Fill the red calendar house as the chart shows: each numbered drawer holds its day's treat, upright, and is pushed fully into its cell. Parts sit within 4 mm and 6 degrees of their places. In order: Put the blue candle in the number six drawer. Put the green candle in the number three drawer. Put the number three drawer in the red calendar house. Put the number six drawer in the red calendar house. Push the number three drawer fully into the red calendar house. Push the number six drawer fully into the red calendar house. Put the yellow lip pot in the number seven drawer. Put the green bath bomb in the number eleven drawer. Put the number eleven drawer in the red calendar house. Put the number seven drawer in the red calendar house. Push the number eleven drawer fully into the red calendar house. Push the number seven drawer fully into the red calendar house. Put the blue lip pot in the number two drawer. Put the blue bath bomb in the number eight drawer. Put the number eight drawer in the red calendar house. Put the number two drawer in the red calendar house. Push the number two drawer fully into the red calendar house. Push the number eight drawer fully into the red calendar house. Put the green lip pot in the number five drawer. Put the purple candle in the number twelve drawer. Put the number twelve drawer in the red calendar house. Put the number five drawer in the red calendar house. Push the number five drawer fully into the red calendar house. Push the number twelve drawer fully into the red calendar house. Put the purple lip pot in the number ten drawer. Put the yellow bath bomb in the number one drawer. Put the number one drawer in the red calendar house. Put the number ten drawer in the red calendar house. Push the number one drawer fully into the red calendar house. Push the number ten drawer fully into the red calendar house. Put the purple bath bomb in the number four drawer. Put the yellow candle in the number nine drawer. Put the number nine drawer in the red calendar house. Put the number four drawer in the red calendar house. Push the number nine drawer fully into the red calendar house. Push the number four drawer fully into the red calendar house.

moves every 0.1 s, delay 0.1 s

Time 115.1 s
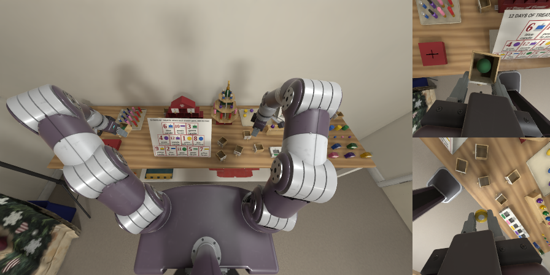C557 R571658362500600500548500588028e560555310 L386656358506597525597500476052e419556304 E500557

R502500499
hold
R502499499
L501498498
hold
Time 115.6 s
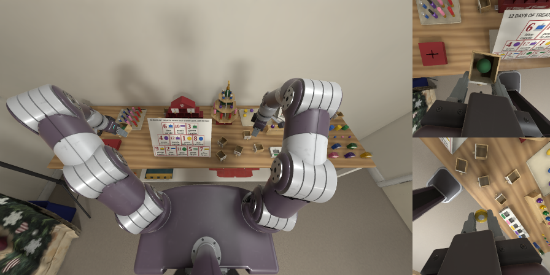C557 R571658362500600500548500588028e560555310 L386656358506597525597501476052e419556304 E500557

hold
B501502500
B505506500
R500500499 B511513500
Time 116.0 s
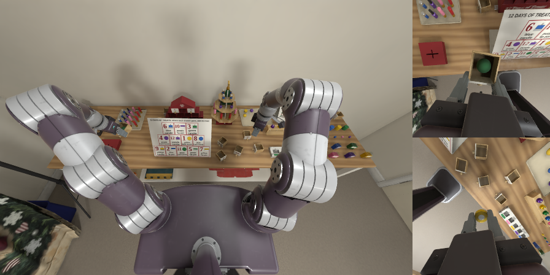C557 R571658362500600500548500588028e560555310 L386655358506597525597501476052e419555304 E500557

B517521500
B522528500
L496502502 B527534500
B532539500
